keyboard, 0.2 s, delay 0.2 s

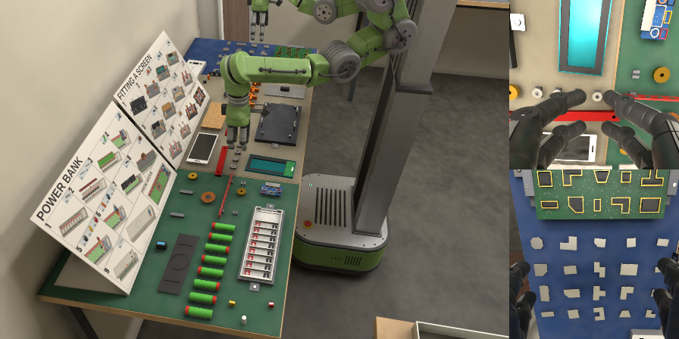R 31 761 1649, 0 100 0, -15 0 -99, 126, tips 18 -74 147, 18 74 147, -18 74 147, -18 -74 147. L -38 794 942, 0 100 -1, -13 -1 -99, 16, tips 18 16 147, 18 -16 147, -18 -16 146, -18 16 146. Base. Camera 899, 1 69 72, 100 -1 0

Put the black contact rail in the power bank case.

L> a4 f2 w48 x1
